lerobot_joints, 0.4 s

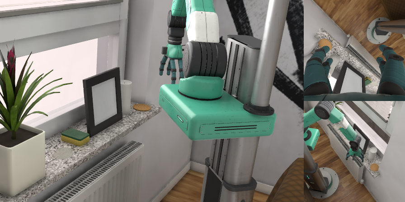R joints 101 40 105 0 35 167, -29 -475 957, 0 0 -100, -5 100 0, 123, tips 18 -70 147, 18 69 147, -18 69 147, -18 -69 147. Torso joints 872. Camera 610 1105 1462, -31 -88 -34, -95 30 9
{"j1.pos": 100.5, "j2.pos": 40.4, "j3.pos": 104.8, "j4.pos": 0.0, "j5.pos": 34.9, "j6.pos": 166.7, "grip.pos": 97, "thumb_x.pos": 18.4, "thumb_y.pos": -69.6, "thumb_z.pos": 146.8, "index_x.pos": 18.4, "index_y.pos": 69.2, "index_z.pos": 147.0, "middle_x.pos": -18.4, "middle_y.pos": 69.2, "middle_z.pos": 147.0, "ring_x.pos": -18.4, "ring_y.pos": -69.2, "ring_z.pos": 147.0, "t1.pos": 872.2}

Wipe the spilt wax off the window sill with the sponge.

{"j1.pos": 93.0, "j2.pos": 37.3, "j3.pos": 116.9, "j4.pos": 1.5, "j5.pos": 25.9, "j6.pos": 147.0, "grip.pos": 90, "thumb_x.pos": 18.4, "thumb_y.pos": -64.7, "thumb_z.pos": 146.9, "index_x.pos": 18.4, "index_y.pos": 65.2, "index_z.pos": 147.0, "middle_x.pos": -18.4, "middle_y.pos": 65.2, "middle_z.pos": 147.0, "ring_x.pos": -18.4, "ring_y.pos": -65.2, "ring_z.pos": 147.0, "t1.pos": 872.2}
